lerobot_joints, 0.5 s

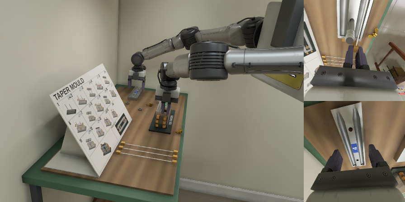R joints 61 69 -91 52 100 -62 -89, 446 -698 63, 0 0 -100, -93 36 0, 72. L joints 82 -20 -112 72 89 -69 -17, 386 -231 123, -1 -2 -100, -93 36 0, 11. Torso joints 406. Base. Camera 658 657 542, -21 -90 -38, -98 19 8
{"right_j1.pos": 61.1, "right_j2.pos": 68.9, "right_j3.pos": -90.9, "right_j4.pos": 51.7, "right_j5.pos": 100.2, "right_j6.pos": -61.8, "right_j7.pos": -88.6, "right_grip.pos": 76, "left_j1.pos": 82.5, "left_j2.pos": -20.0, "left_j3.pos": -111.6, "left_j4.pos": 72.4, "left_j5.pos": 89.2, "left_j6.pos": -68.8, "left_j7.pos": -17.4, "left_grip.pos": 12, "t1.pos": 406.4, "forward.pos": 0.0, "left.pos": 0.0, "turn_left.pos": 0.0}

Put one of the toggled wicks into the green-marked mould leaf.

{"right_j1.pos": 61.1, "right_j2.pos": 68.9, "right_j3.pos": -90.9, "right_j4.pos": 51.7, "right_j5.pos": 100.2, "right_j6.pos": -61.8, "right_j7.pos": -88.6, "right_grip.pos": 76, "left_j1.pos": 79.6, "left_j2.pos": -20.3, "left_j3.pos": -111.8, "left_j4.pos": 70.5, "left_j5.pos": 86.9, "left_j6.pos": -68.9, "left_j7.pos": -17.8, "left_grip.pos": 28, "t1.pos": 406.7, "forward.pos": 0.0, "left.pos": 0.1, "turn_left.pos": 0.0}
